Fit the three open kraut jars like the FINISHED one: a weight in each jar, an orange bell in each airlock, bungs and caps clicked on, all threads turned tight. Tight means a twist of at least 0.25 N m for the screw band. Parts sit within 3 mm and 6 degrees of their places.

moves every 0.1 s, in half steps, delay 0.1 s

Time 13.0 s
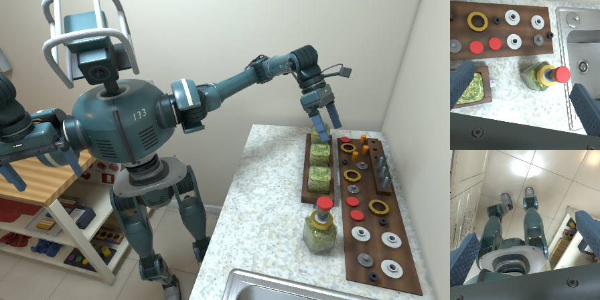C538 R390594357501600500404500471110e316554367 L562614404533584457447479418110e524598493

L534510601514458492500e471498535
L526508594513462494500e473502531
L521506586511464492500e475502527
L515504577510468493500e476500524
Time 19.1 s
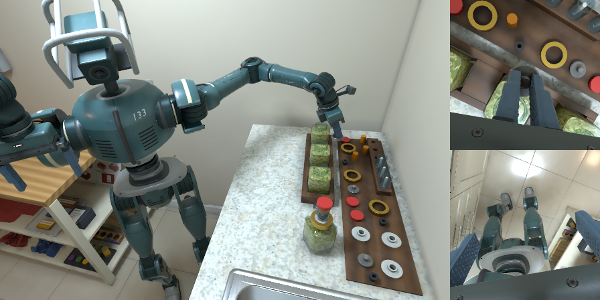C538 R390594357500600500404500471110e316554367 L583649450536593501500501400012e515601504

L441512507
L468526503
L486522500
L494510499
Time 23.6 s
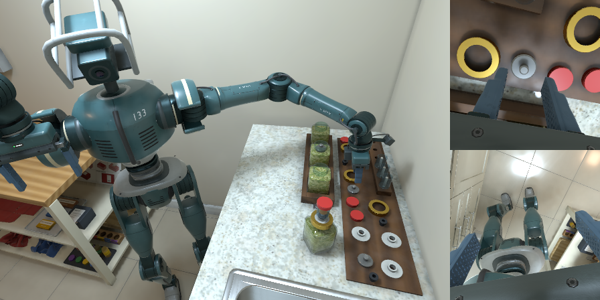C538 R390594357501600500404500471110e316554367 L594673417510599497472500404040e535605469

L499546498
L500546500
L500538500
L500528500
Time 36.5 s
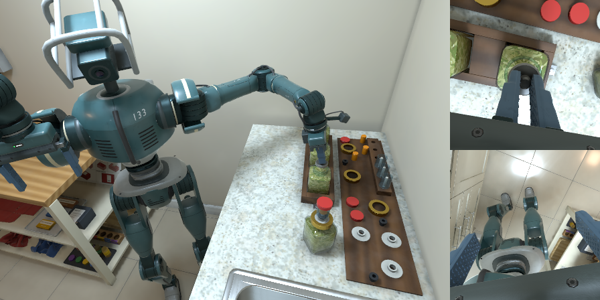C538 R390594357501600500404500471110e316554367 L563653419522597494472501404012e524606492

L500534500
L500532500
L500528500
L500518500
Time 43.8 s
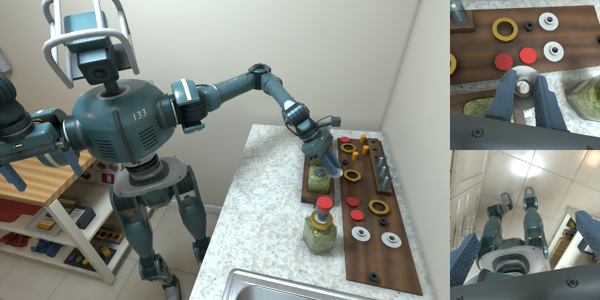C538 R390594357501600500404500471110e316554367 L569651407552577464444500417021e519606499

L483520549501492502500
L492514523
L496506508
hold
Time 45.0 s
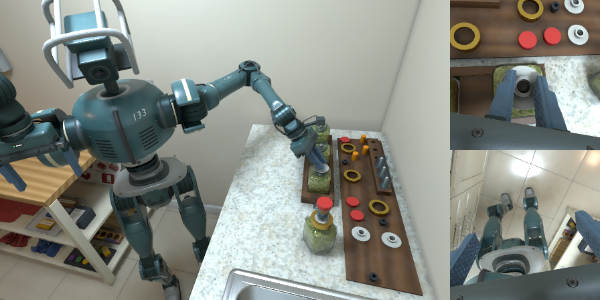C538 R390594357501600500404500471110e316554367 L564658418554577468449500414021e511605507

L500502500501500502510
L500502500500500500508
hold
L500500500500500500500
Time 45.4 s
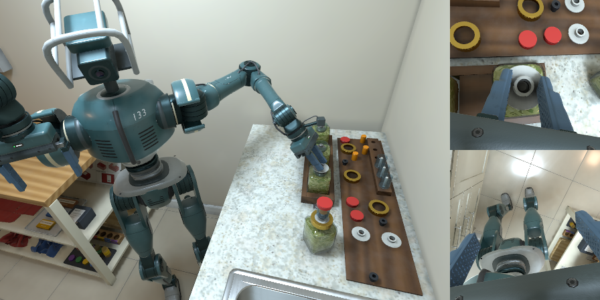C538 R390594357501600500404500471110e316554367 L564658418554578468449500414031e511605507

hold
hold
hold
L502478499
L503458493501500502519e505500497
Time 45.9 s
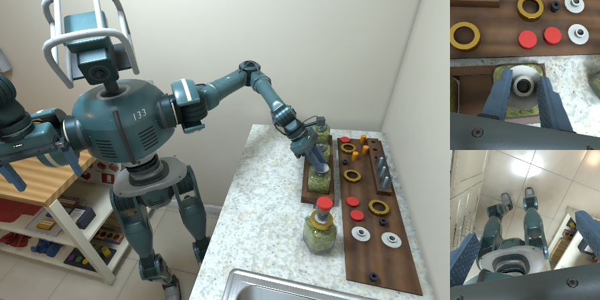C538 R390594357501600500404500471110e316554367 L564658418554578468449500414029e511605507

L510464479503500505500e522502480
L517482459507500510500
L527498434509500516500
L535510417511500519500
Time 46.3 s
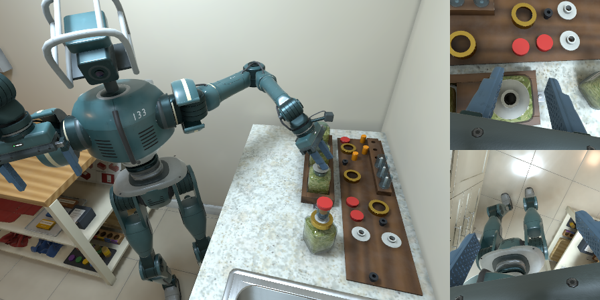C538 R390594357501600499404500471110e316554367 L567652412550582471448501414048e516605502

L537514410513500522500
L538512408515500521500
L536512409514500520500
L537514410512500521500
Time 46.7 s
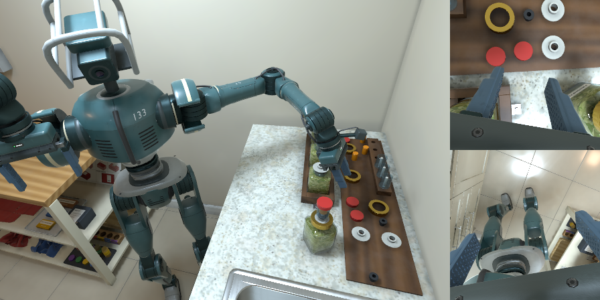C538 R390594357501600499404500471110e316554367 L575654393536591479448501415048e531604479

L536526416511500519500
L533540421510500518500
L525560441509500513500
L517574461506500508500e501508431
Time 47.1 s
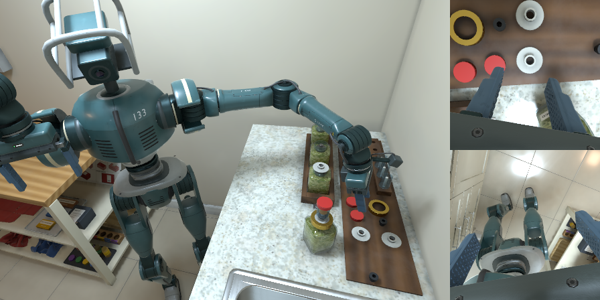C538 R390594357501600499404500471110e316554367 L582661375521597487448500415048e537605453

L512568482502500503500e499510457
L508550494
L503528500
L500510500
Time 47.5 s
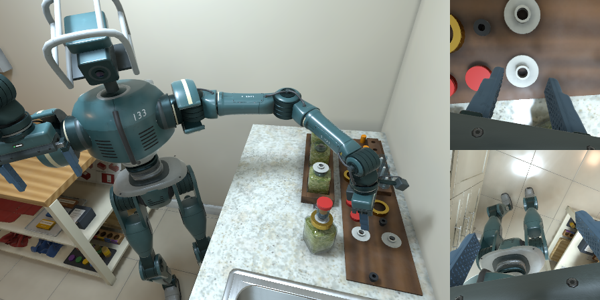C538 R390594357501600500404500471110e316554367 L584673371518598489448500415048e537607442

hold
hold
L501520502500500500483
L500540500
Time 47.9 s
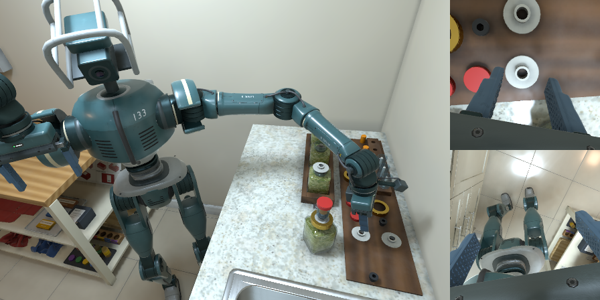C538 R390594357501600500404500471110e316554367 L584675371519598488448500415048e537608442

L500550500
L500550500
L500542500
L500530500
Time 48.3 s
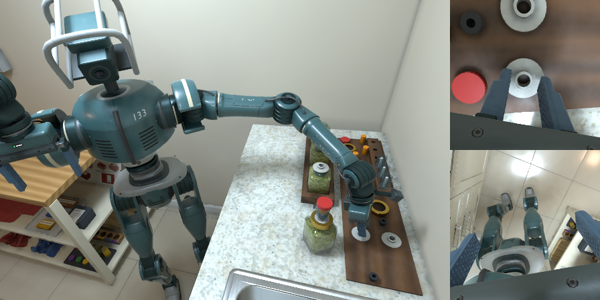C538 R390594357501600500404500471110e316554367 L584684371519598489448500415031e537611440

L500516500
hold
hold
L500500500500500500480
hold
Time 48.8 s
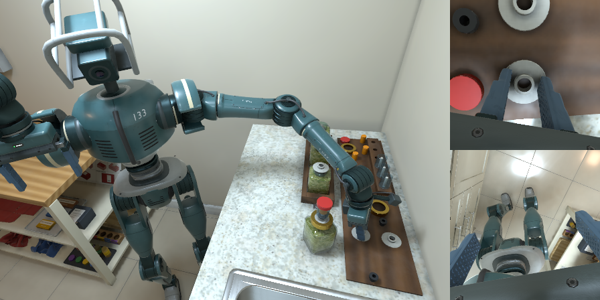C538 R390594357501600500404500471110e316554367 L584688371519598489448500415031e536612439

hold
hold
hold
hold
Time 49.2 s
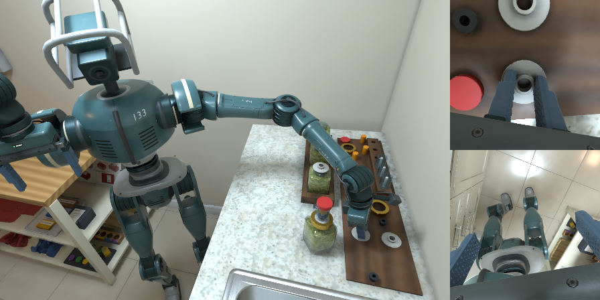C538 R390594357501600500404500471110e316554367 L584688371519598489448500415022e536612439

L500470503
L500438507500498500500
L500414522500492500500
L500412542500488500500
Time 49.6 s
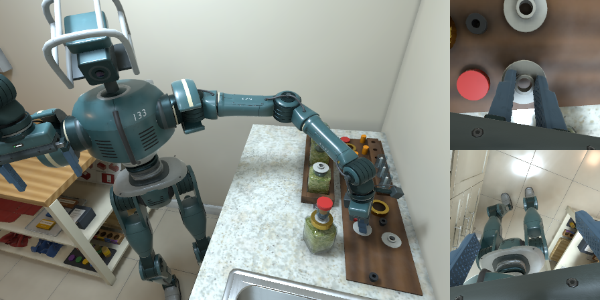C538 R390594357501600500404500471110e316554367 L584680372519597489449500414021e537610442

L501426568500482500500
L499446589501476502500
L499462600501472502500
L500472605501472502500
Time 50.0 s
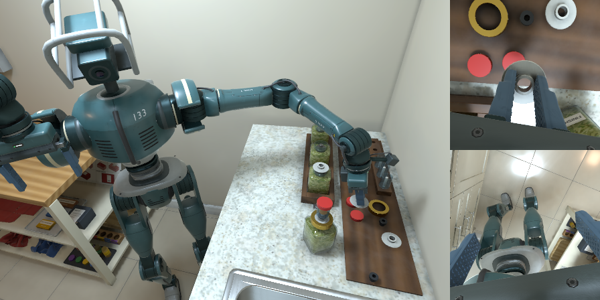C538 R390594357501600500404500471110e316554367 L583665388521597492462500407021e537605456

L500478605500472500500
L498478606500470500500
L498478606501470502500
L498478606501472502500e472500571
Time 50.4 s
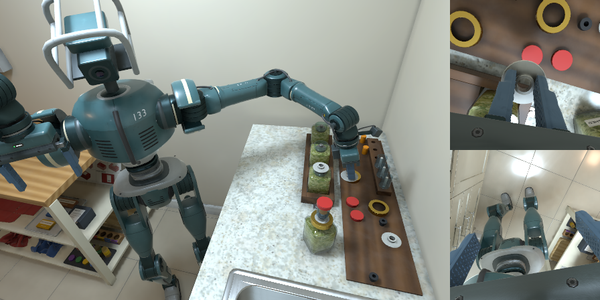C538 R390594357501600500404500471110e316554367 L583660411522597497483501401021e533604475

L500478605500472500500e469504571
L501478607500470500500e464504564
L498476606501470502500e464500560
L498478606503472500500e461500556
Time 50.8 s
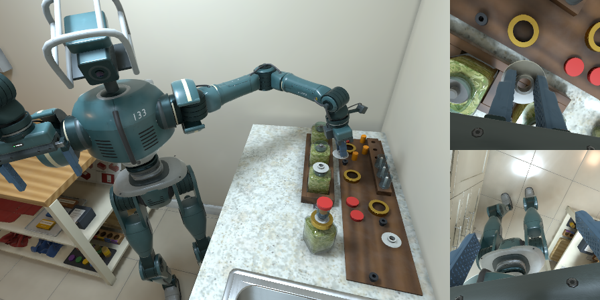C538 R390594357501600499404500471110e316554367 L583655430523597501502500400021e526604490

L500476605502472499500e462502551
L498478606500470500500
L498476606500470500500
L498478606500472500500
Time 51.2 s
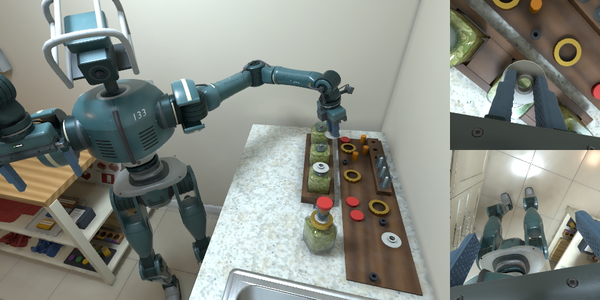C538 R390594357501600500404500471110e316554367 L583650456522597507526501403021e517604501

L499480603501472502500e465502534
L498486599501472502500
L500504580500478500500
L499526562502484499500
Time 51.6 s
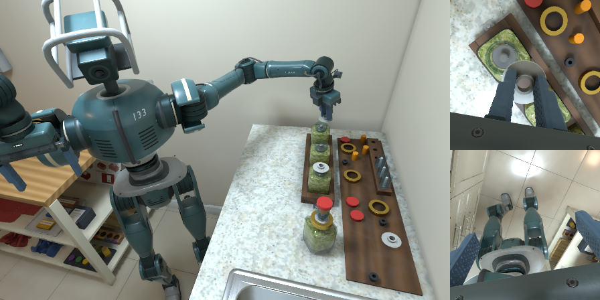C538 R390594357501600499404500471110e316554367 L583646475520597511543501410021e509604509

L499540537502490499500
L500544517500494500500
L501530504
hold
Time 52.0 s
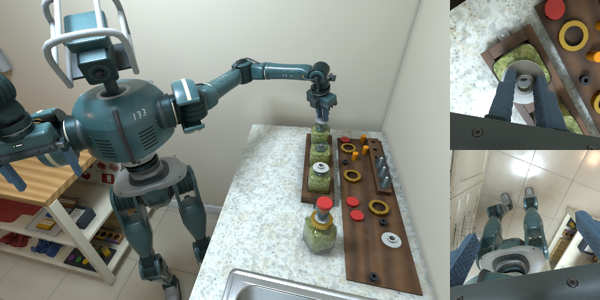C538 R390594357501600500404500471110e316554367 L582654484519597513551501414021e506605512

hold
hold
L500508500
L500516500e502510499
L500520500e500510500
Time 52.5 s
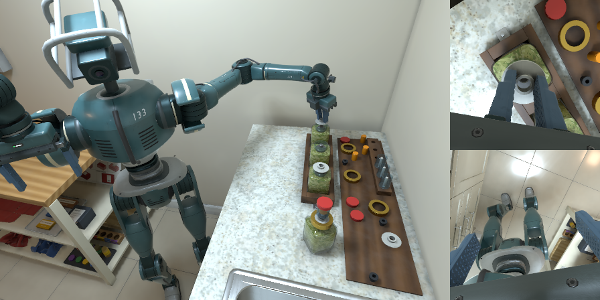C538 R390594357501600500404500471110e316554367 L582655484519597513551501414021e505605512

L500518500e500506500
L500512500e500502500
Le500502500
hold
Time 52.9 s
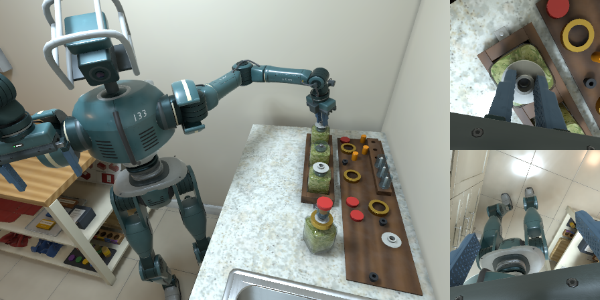C538 R390594357501600500404500471110e316555367 L582659484519597513551501414021e505606512

hold
L500502500500500500510
L500502500500500500508
hold
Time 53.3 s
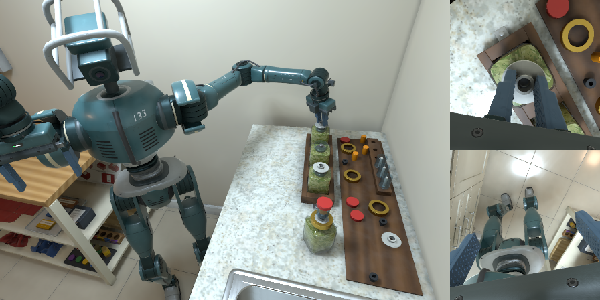C538 R390594357501600500404500471110e316555367 L582659484519597512551501414026e505607512

hold
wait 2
L500478497
L501458492500502500519
L503462473502508499500
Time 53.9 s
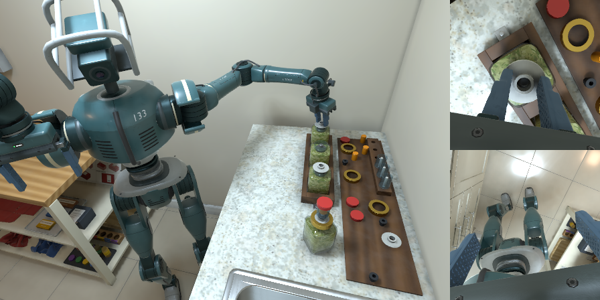C538 R390594357501600499404500471110e316555367 L582657484519597513551501414029e505606512

Re499500498 L508482453502514496500e517498486
L514500426503520493500e528502478
L521510407504524492500e537502469
L520514396504526492500e544500462
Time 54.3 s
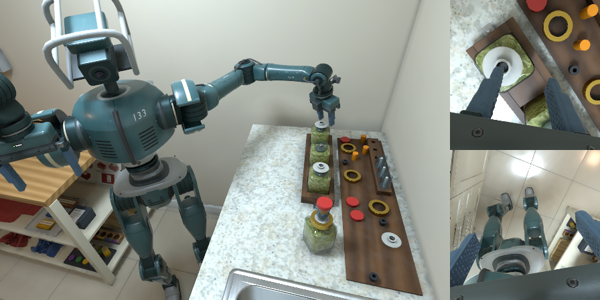C538 R390594357501600499404500471110e316555367 L584652477522597512545501411048e509605509

Re499500498 L520514396501526492500e542502459
L520514396501528492500e540500455
L520514396501528492500e540500453
L519514394501528492500e539500448
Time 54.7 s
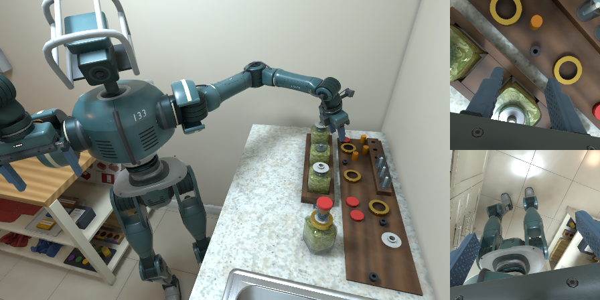C538 R390594357501600499404500471110e316555366 L589656452530595509524501403048e518605500

L519514394500528490500e537498448
L519512394500528490500e536498443
L520514396500526490500e535498439
L519514394499526491500e533500435
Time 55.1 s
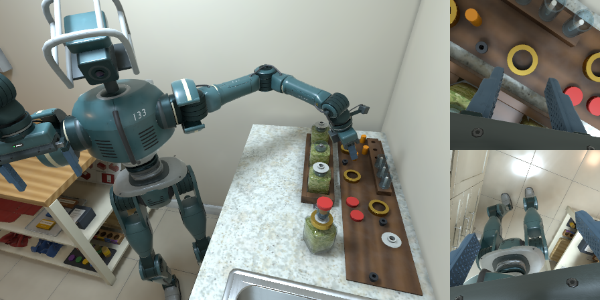C538 R390594357501600499404500471110e316555366 L592658432537593503506501400048e527605488

L519514394499528491500
L519512394499528491500
L519512394499528491500
L518514393496528491500
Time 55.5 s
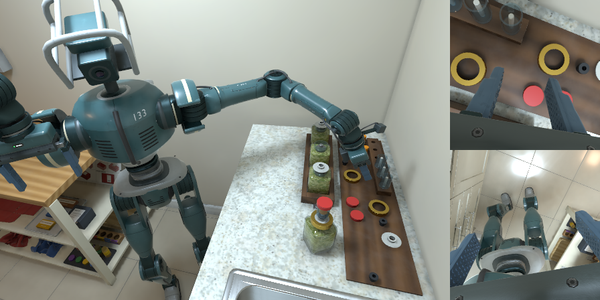C538 R390594357501600499404500471110e316555366 L597662407543590494484501401048e533605473

L518514393496526491500
L519514394496526491500
L517514395496528491500e510502420
L516520401497526492500
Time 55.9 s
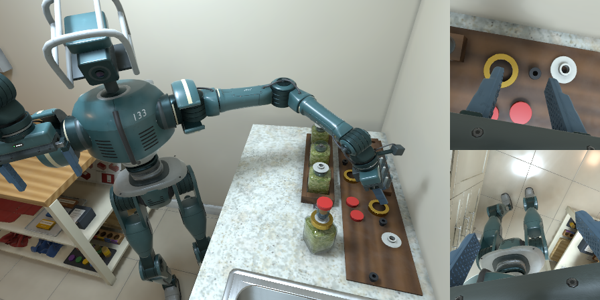C538 R390594357501600499404500471110e316555366 L601665384546587483464501407048e537606457

L515524409495522493500
L510534437497516495500
L507536468498510497500
L503524490
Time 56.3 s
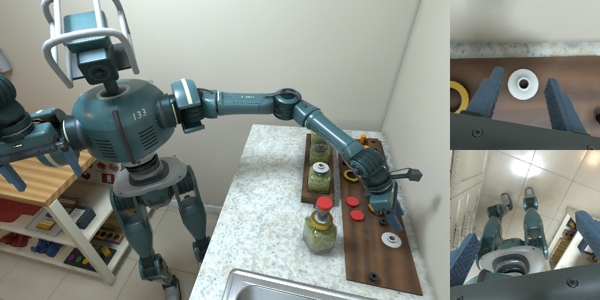C538 R390594357501600500404500471110e316554366 L604671365546585473450500414048e537608441

hold
hold
hold
L500520500500500500483
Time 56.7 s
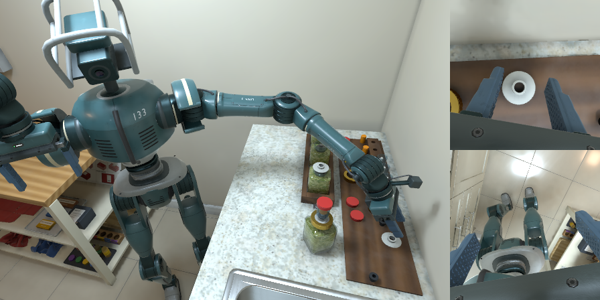C538 R390594357501600500404500471110e316554366 L604674364546584472448500415048e537609439

L500540500
L500550500
L500550500
L500542500
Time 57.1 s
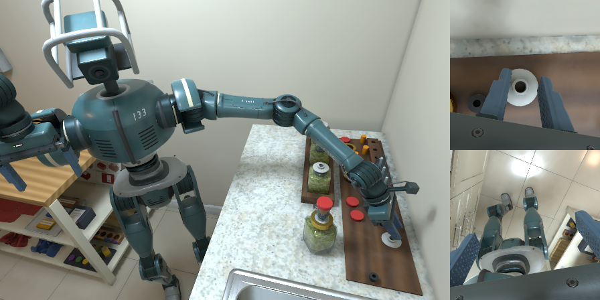C538 R390594357501600500404500471110e316554366 L604681364546584472448500415031e536612437

L500530500
L500516500
L500506500
hold
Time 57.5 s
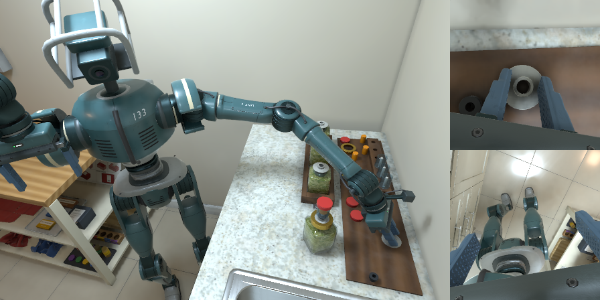C538 R390594357501600500404500471110e316554366 L604687364546584472448500414031e535615435

L500500500500500500480
hold
hold
hold
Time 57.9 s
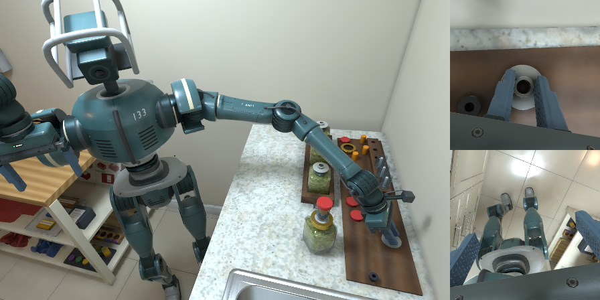C538 R390594357501600500404500471110e316554366 L604688364546584472448500414022e535615435

hold
hold
L500470500
L500436503500498500500
L496412512500496500500
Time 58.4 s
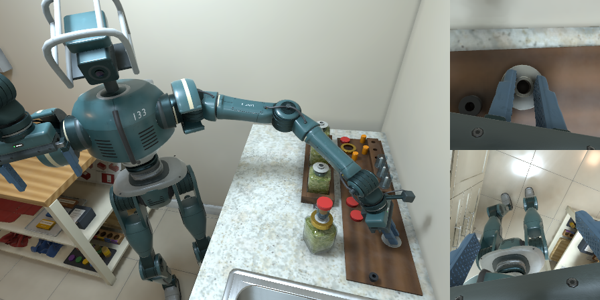C538 R390594357501600500404500471110e316554366 L604686364546584472448500415021e536614435

L492404523500494500500
L487408544500488500500
L480422565500482500500
L474444584500478500500
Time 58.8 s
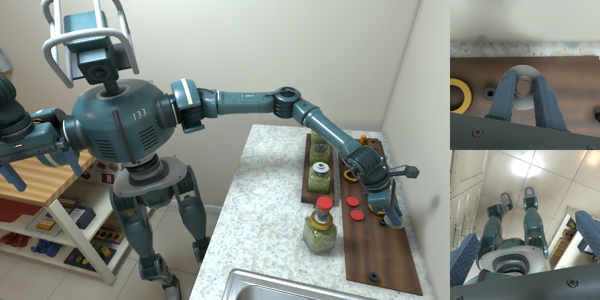C538 R390594357501600500404500471110e316554366 L602666369548584475452501412021e537607446

L470464597500474500500
L466478602501472502500
L465484603501472502500
L466486605501472502500e475502583
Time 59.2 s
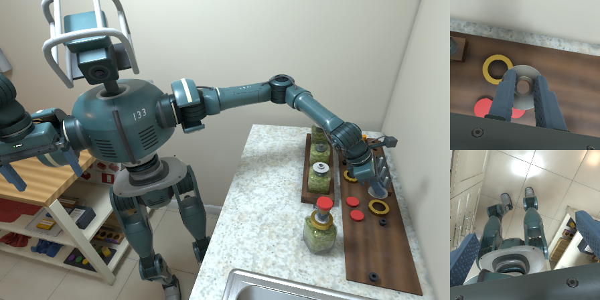C538 R390594357501600500404500471110e316554366 L596657389552584484469501405021e536604465

Re501498504 L466488605500470500500e471508581
L466486605500470500500e468508576
L466488605500472503500e464504574
L464488606501472502500e458504573
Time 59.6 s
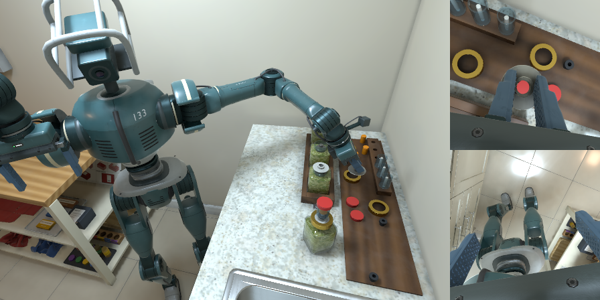C538 R390594357500600500404500471110e316554367 L588653411555583495490501401021e530605483

L463488604501472502500e457504567
L463486604501472502500e453502565
L466488605501472502500e449502563
L466496597501472502500e450504554
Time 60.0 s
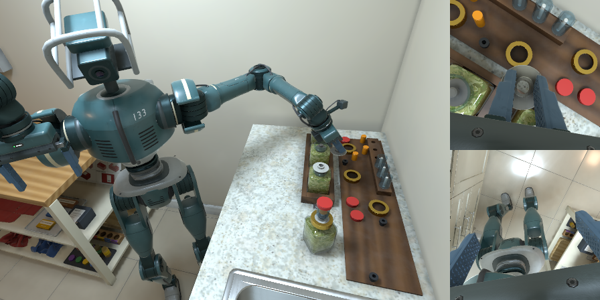C538 R390594357501600500404500471110e316554367 L581650433555584506510501400021e520606498

L469504585500476500500e452508546
L480520558500484500500e464506532
L490530534501490502500
L495524513501496502500
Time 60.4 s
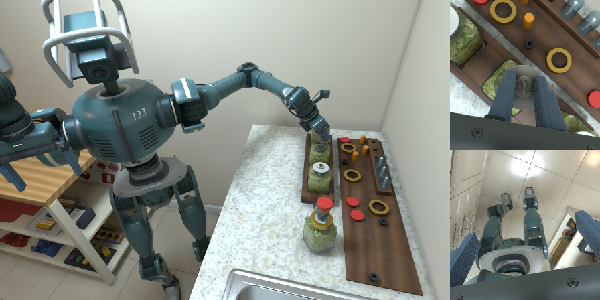C538 R390594357501600499404500471110e316554367 L574651450553583515526501403021e510607508

hold
L500500500
hold
hold
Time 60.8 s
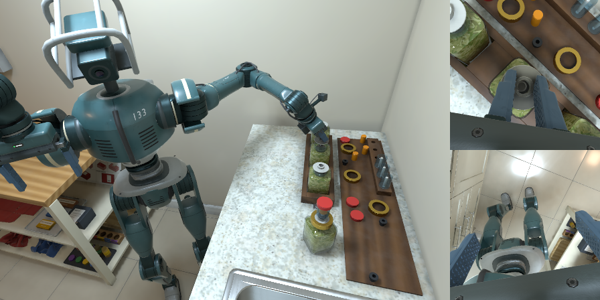C538 R390594357501600500404500471110e316554367 L574654452552584517528502404021e509607509

hold
L500510500
L500518500
L500522500
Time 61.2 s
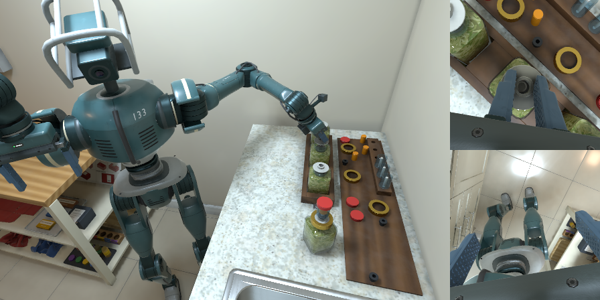C538 R390594357501600500404500471110e316554367 L574655452552584516528502404021e509607509

L500520500
L500512500
hold
hold
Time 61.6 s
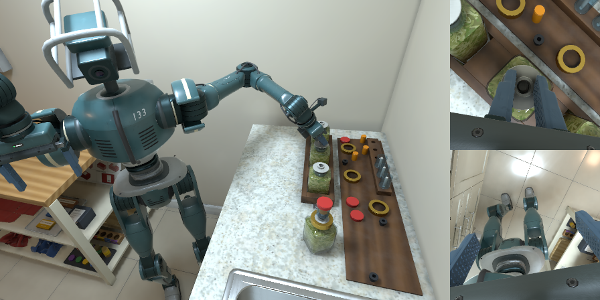C538 R390594357501600500404500471110e316554367 L574658452552584516528502404021e509607509

L500502500500500500510
L500502500500500500508
hold
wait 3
L502476499
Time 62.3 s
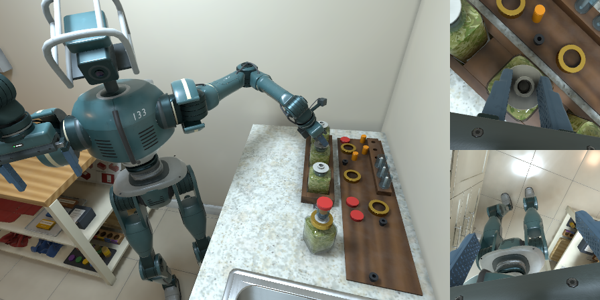C538 R390594357501600500404500471110e316554367 L574658452552584517528502404029e509607509

L504458492500500500540
L514462475500502503540
L526480457500504503540
L539498434500506503500e554500445
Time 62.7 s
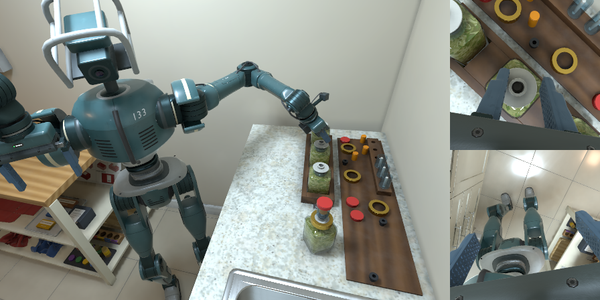C538 R389594357501600499404500471110e316554367 L575652450552584516527502404041e511606507

L549508417500506503500e563502429
L553510409498508504500e563498419
L552510407498508504500e555496418
L551512408500508503500e550496414
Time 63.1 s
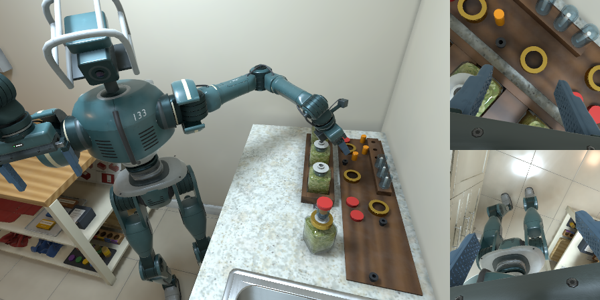C538 R390594357501600499404500471110e316554367 L585653433550586513523502403072e523606493

L552512410500508503500
L553512409498508504500
L552514410498508504500
L550526414498508504500
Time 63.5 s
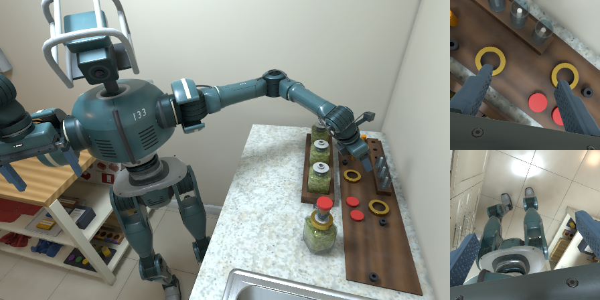C538 R390594357501600499404500471110e316554367 L596655414548587510517502402072e533605474

L546540419500508503500
L537560438500506503500
L526574457
L515570480500502500500
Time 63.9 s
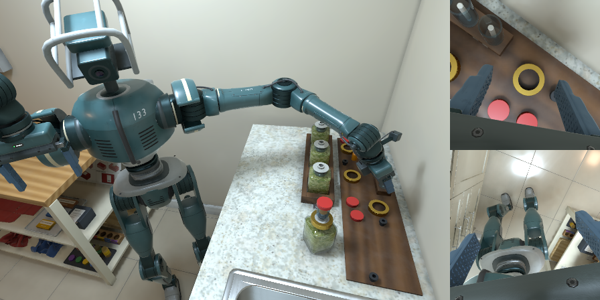C538 R390594357501600499404500471110e316554367 L605664397545589507512502401072e537605454

L507554493
L502530499
hold
hold
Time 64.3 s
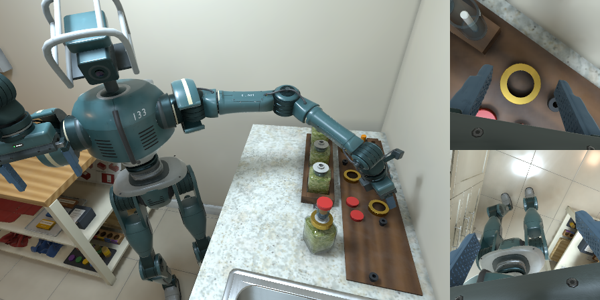C538 R390594357501600499404500471110e316554367 L608675394545589507512502401072e537608447

hold
L500520500500502500496
L500540500
L500550500
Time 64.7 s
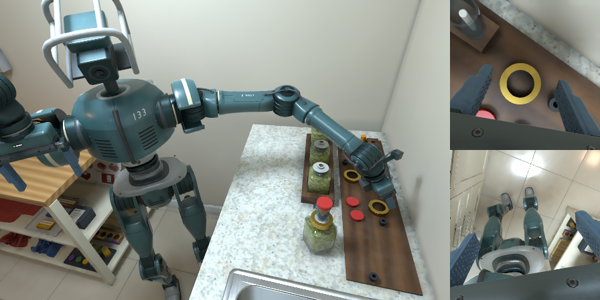C538 R390594357501600500404500471110e316554367 L607677394545589507511502401072e537608447

L501550502
L500542500
L500530500
L500516500
